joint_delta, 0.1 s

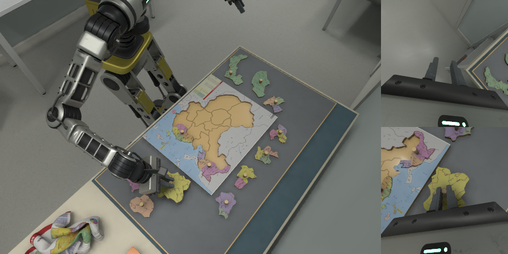R joints -22 58 33 93 -97 72 -41, 391 -519 58, 52 24 -82, 41 -91 0, 12. L joints -6 52 12 139 -143 96 45, 379 360 124, 55 18 -82, 31 -95 0, 30. Torso joints 408. Base. Camera 564 -756 917, -19 47 -86, 93 36 -1

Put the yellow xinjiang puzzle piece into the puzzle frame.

R499504476607428476684488 B500500500
